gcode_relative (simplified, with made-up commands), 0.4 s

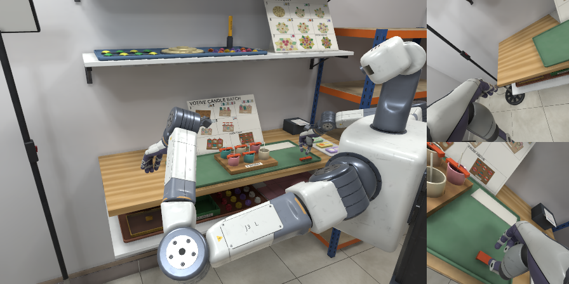R 487 -529 54, 0 0 -100, 92 -39 0, 11, tips 15 28 124, 15 65 125, 6 43 74, -10 40 66, -22 39 60. L 538 317 236, 0 0 -100, -100 0 0, 96, tips 15 12 123, 21 -106 124, 4 -106 125, -12 -107 122, -28 -104 102. Base. Camera -95 791 675, 63 -68 -39, -73 -68 2

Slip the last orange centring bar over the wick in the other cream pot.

T1 G91 G1 X-8.4 Y-5.4 Z-28.3 A0.0 B0.0 C0.0 S10.8
